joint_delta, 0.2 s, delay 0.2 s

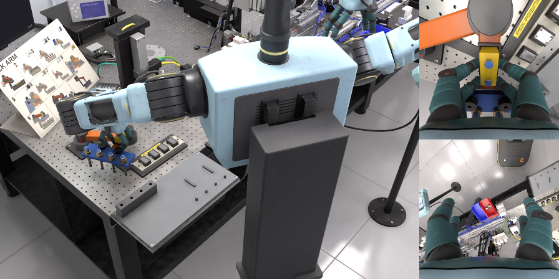R joints 37 120 -11 131 -53 95 120, 290 -346 497, 0 0 -100, 0 100 0, 112, tips 19 -66 131, 19 66 131, -19 66 131, -19 -66 131. L joints 52 51 -80 75 -109 65 -100, 483 342 80, 0 1 -100, -58 -82 0, 21, tips 19 18 130, 19 -19 131, -19 -20 131, -19 17 130. Torso joints 922. Base. Camera -758 396 1180, 71 -22 -67, -30 -95 0

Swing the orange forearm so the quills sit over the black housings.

R501500498500500500499500 L498459512497477520737485t500471484i500543472m500543472r500460473 B500500500
